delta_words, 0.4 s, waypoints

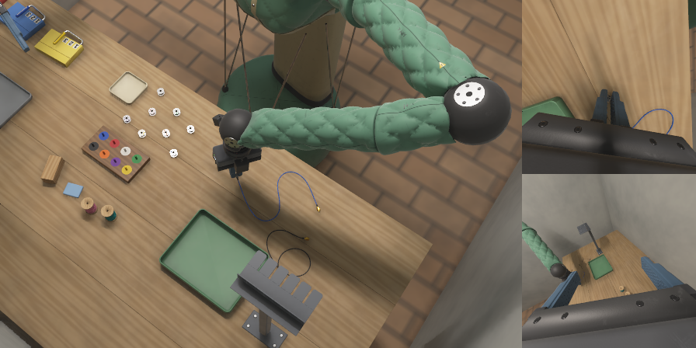R -490 818 605, 54 44 -72, -82 5 -58, 110. L -62 1268 591, -7 100 -5, 94 8 33, 8. Camera 2120, 0 91 42, 100 0 0

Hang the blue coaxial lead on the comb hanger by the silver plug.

R right 0 tipaway 0 L left 36 up 127 away 12 tipaway 9 ccw 20 tipleft 17 close 8
